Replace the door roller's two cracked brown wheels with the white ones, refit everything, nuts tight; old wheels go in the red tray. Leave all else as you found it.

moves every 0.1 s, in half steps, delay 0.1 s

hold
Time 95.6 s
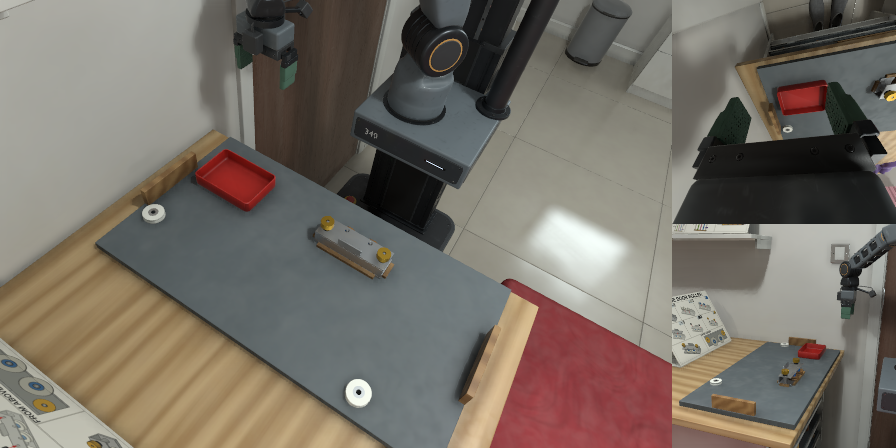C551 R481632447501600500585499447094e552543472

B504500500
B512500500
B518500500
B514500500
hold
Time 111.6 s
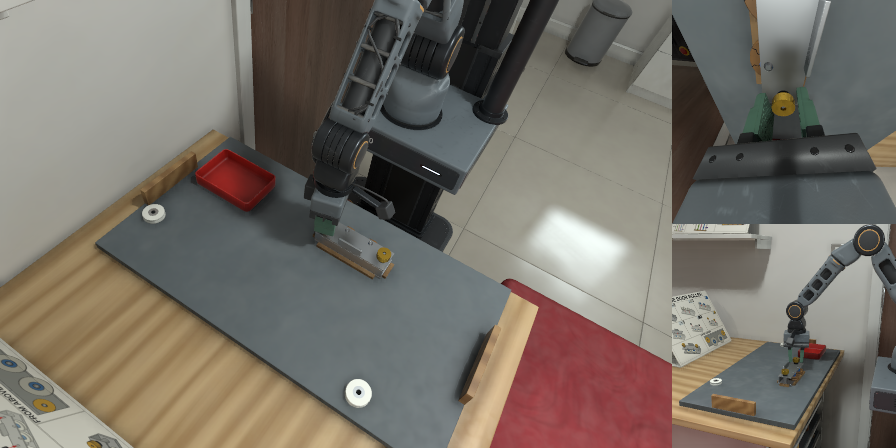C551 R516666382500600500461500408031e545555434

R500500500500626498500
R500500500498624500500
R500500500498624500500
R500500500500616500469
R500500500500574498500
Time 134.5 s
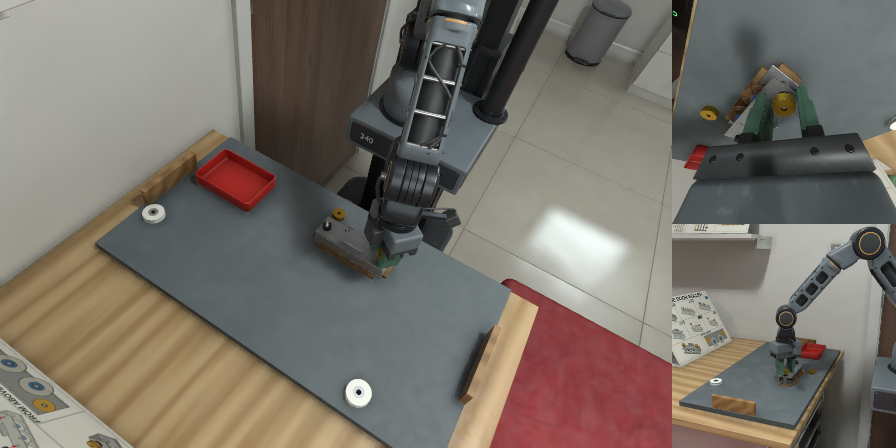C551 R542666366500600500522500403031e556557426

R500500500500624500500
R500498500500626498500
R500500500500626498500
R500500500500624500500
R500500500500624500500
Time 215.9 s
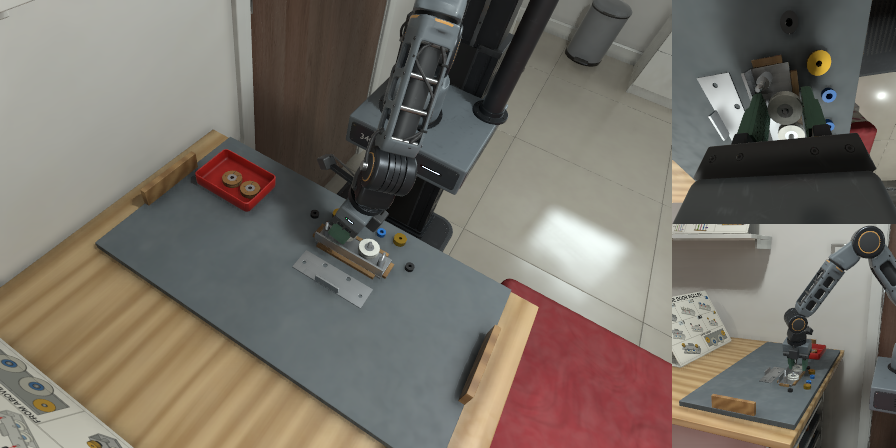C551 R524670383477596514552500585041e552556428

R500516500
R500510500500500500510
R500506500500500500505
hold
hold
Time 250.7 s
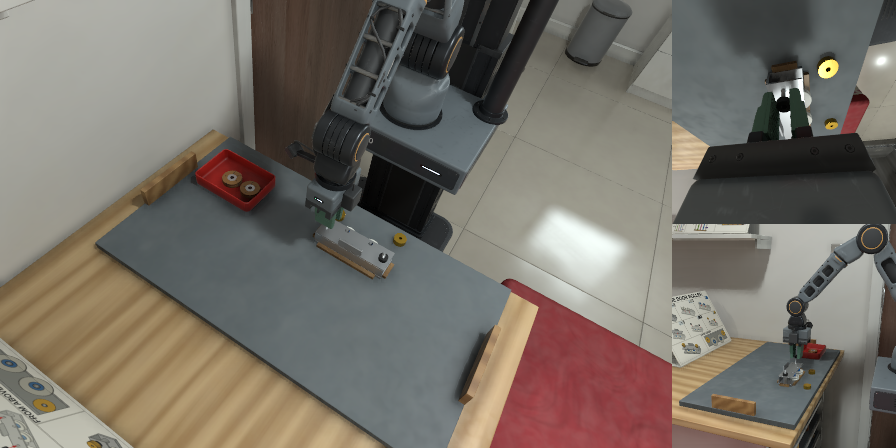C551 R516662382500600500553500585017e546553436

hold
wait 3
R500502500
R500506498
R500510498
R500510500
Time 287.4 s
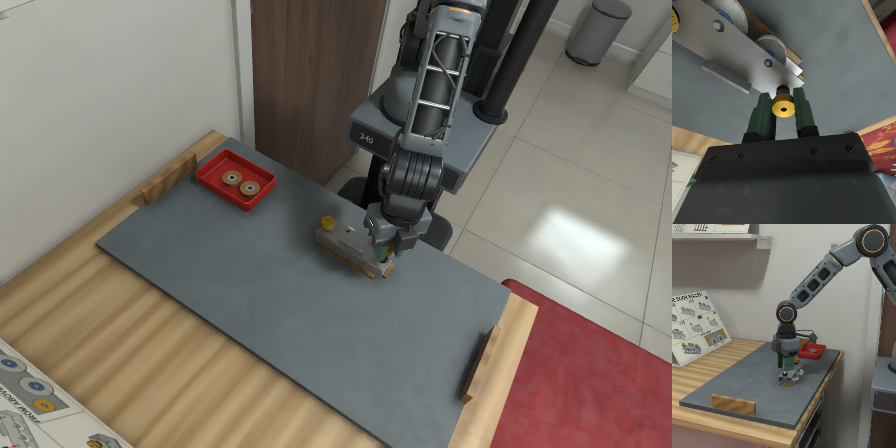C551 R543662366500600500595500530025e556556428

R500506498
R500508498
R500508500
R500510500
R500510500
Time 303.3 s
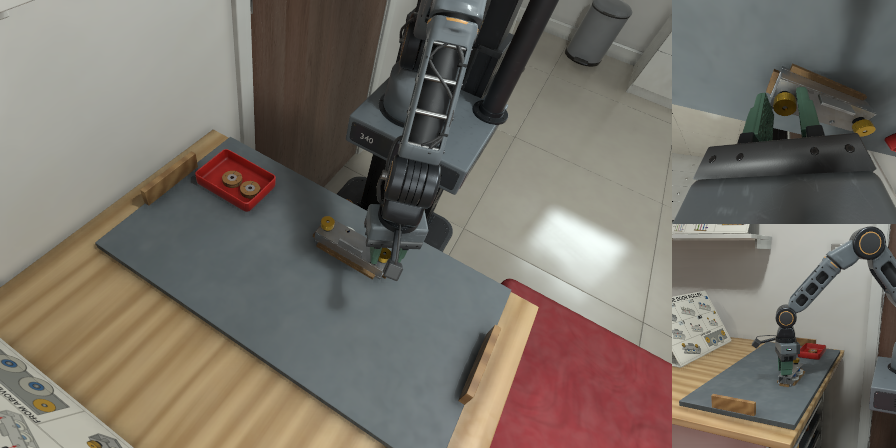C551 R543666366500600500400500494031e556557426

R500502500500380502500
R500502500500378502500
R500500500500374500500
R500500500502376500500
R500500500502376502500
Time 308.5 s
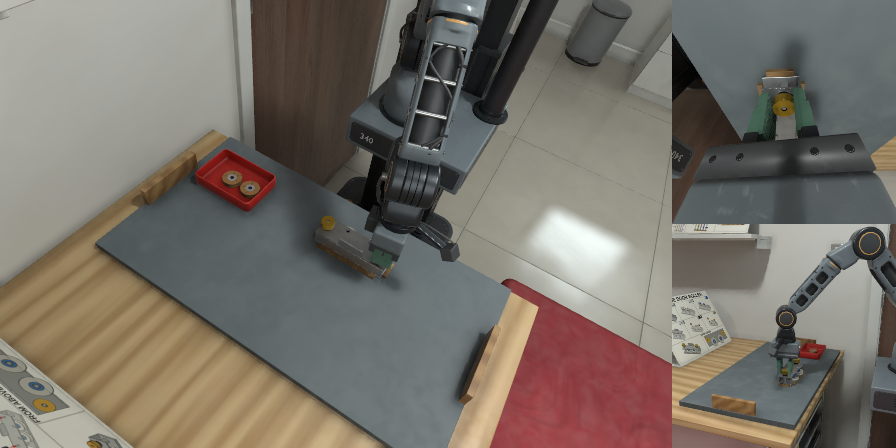C551 R543666366500600500451500413025e556557426

R500500500500610500500
R500500502500572500500
R500500502500530500500
hold
R500500502
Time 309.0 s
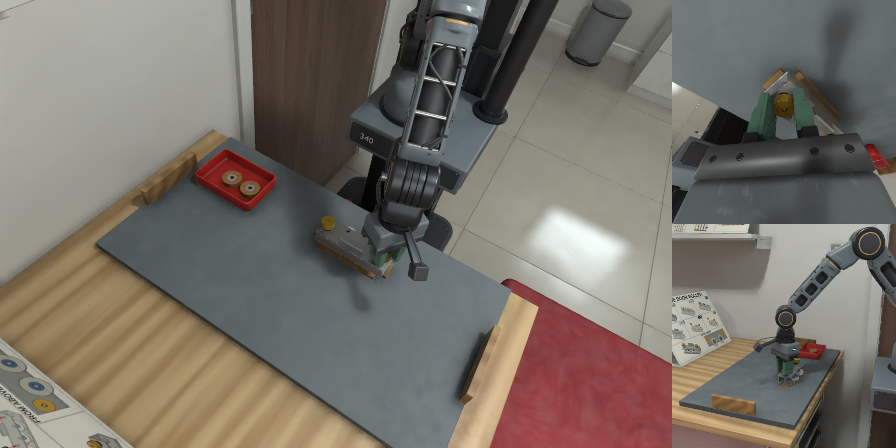C551 R543666366500600500409500458024e556557426

R500500502500502500500
R500500502500514500500
R500500502500526500500
R500500502500522500500
hold
hold
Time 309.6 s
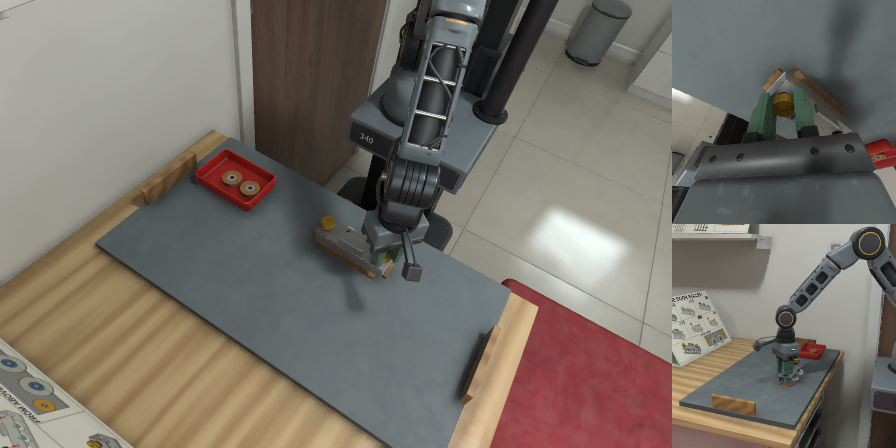C551 R543666366500600500405500468025e556557426

R500500500500518500500
R500500500500530500500
R500500500500526500500
hold
hold
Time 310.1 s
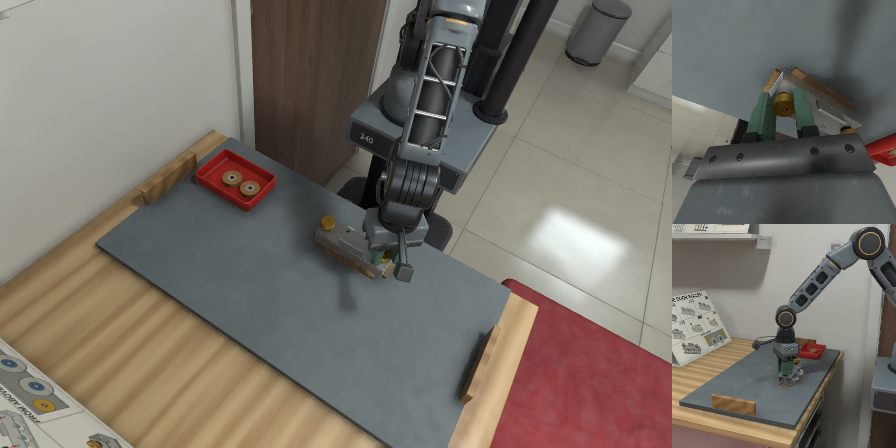C551 R543666366500600500402500482025e556557426

R502500502500502500510
R502500502500502500508
hold
hold
hold
hold
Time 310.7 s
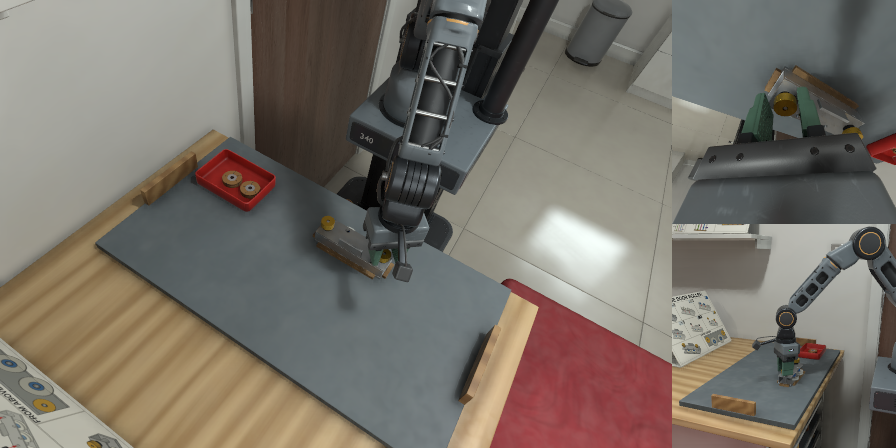C551 R543666366500600500401500483033e556557426

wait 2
R498488500
R498476500500500500540
R500464500500500500540
R500454500500500500540
R500440500500500500540
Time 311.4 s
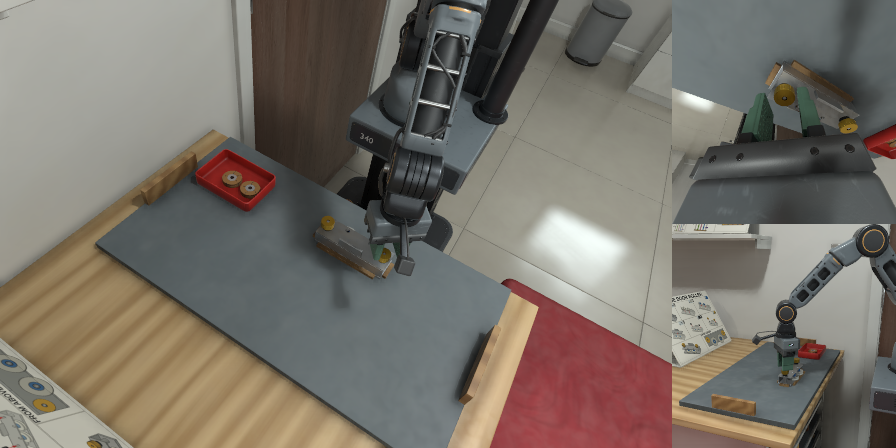C551 R543661366500600500401500483035e556556428

R500432500500500500540
R500432500500500500540
R500438500500500500533
R500452500
R500468500
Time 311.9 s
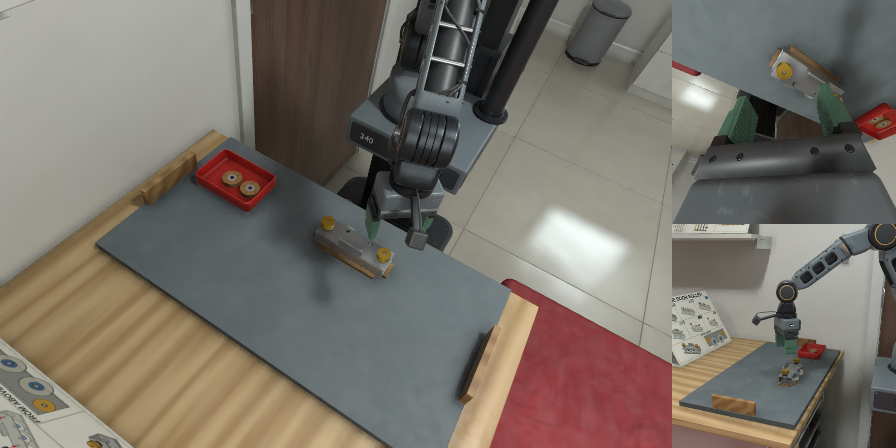C551 R543644366500600499401500483080e558550437

R500486500
hold
hold
hold
hold
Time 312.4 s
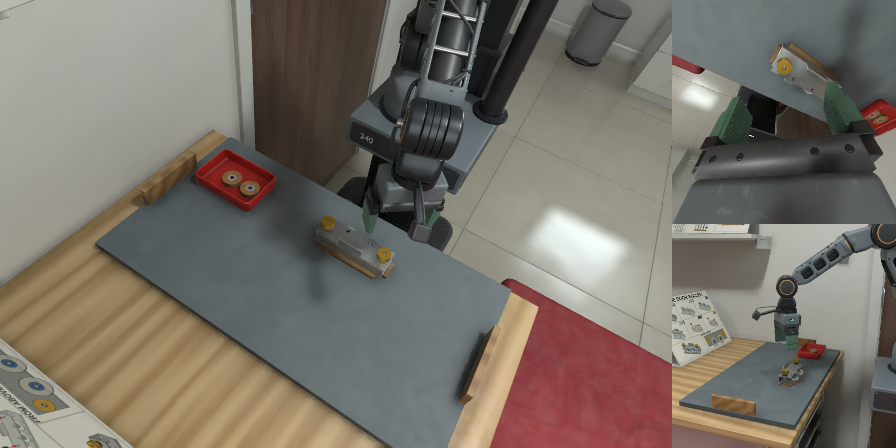C551 R543641366500600500401500483090e558549438

hold
hold
hold
hold
hold
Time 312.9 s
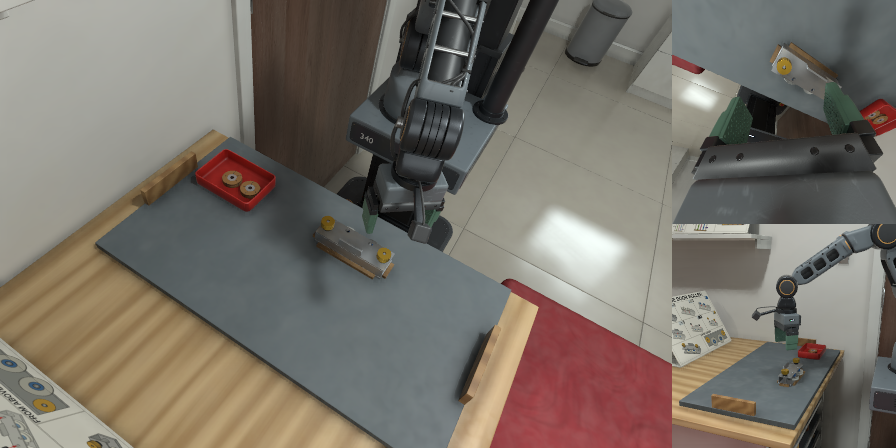C551 R543641366500600500401500483090e558549438

done
